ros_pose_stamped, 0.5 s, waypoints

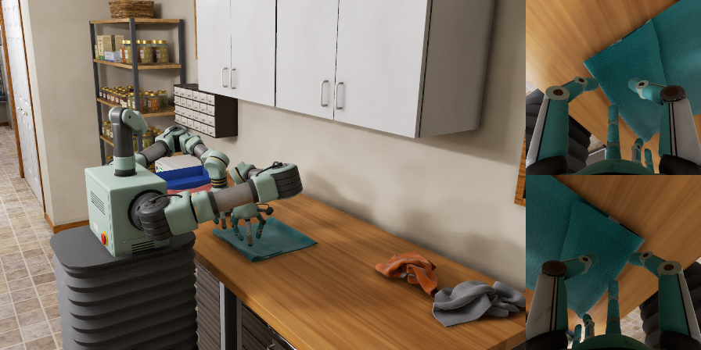R 426 -77 67, 12 0 -99, -99 -1 -12, 51, tips 0 -33 147, 29 17 147, -29 17 147. L 425 108 68, 12 0 -99, 99 0 12, 50, tips 0 33 146, 29 -17 147, -28 -16 147. Base. Camera -418 -1452 765, 53 80 -28, 84 -55 1
right_pose: {position: {x: 0.4261, y: -0.0765, z: 0.0675}, orientation: {x: -0.708, y: 0.703, z: -0.044, w: 0.041}}
right_gripper: {position: 0.0506}
right_thumb: {thumb_x: 0.0000, thumb_y: -0.0332, thumb_z: 0.1467}
right_index: {index_x: 0.0290, index_y: 0.0167, index_z: 0.1466}
right_middle: {middle_x: -0.0288, middle_y: 0.0165, middle_z: 0.1467}
left_pose: {position: {x: 0.4255, y: 0.1085, z: 0.0683}, orientation: {x: 0.705, y: 0.707, z: 0.042, w: 0.040}}
left_gripper: {position: 0.0500}
left_thumb: {thumb_x: 0.0000, thumb_y: 0.0333, thumb_z: 0.1463}
left_index: {index_x: 0.0286, index_y: -0.0165, index_z: 0.1465}
left_middle: {middle_x: -0.0284, middle_y: -0.0164, middle_z: 0.1467}
base: {forward: 0.0000, left: 0.0000, turn_left: 0.000}

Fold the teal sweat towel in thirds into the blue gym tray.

right_pose: {position: {x: 0.4033, y: -0.0796, z: 0.0525}, orientation: {x: -0.707, y: 0.702, z: -0.062, w: 0.061}}
right_gripper: {position: 0.0505}
right_thumb: {thumb_x: 0.0000, thumb_y: -0.0328, thumb_z: 0.1466}
right_index: {index_x: 0.0291, index_y: 0.0167, index_z: 0.1465}
right_middle: {middle_x: -0.0290, middle_y: 0.0165, middle_z: 0.1467}
left_pose: {position: {x: 0.4023, y: 0.1103, z: 0.0531}, orientation: {x: 0.700, y: 0.709, z: 0.061, w: 0.062}}
left_gripper: {position: 0.0501}
left_thumb: {thumb_x: 0.0000, thumb_y: 0.0336, thumb_z: 0.1462}
left_index: {index_x: 0.0283, index_y: -0.0165, index_z: 0.1465}
left_middle: {middle_x: -0.0284, middle_y: -0.0166, middle_z: 0.1467}
base: {forward: -0.0001, left: 0.0000, turn_left: 0.000}
